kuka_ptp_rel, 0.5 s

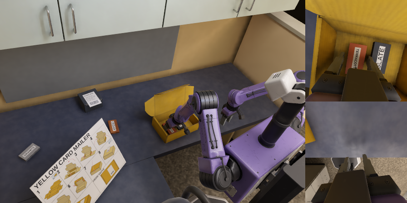R joints 135 62 32 136 -65 -77 84, 359 -239 71, 0 0 -100, 1 -100 0, 40. L joints 133 -17 19 103 -41 -15 65, 522 56 23, 34 -3 -94, -9 -100 0, 70. Torso joints 655. Base. Camera -123 793 1188, 53 -47 -71, -57 -81 11

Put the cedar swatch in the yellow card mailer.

L: PTP_REL {A1 10.36, A2 7.63, A3 5.68, A4 5.35, A5 4.45, A6 -8.66, A7 -2.40}
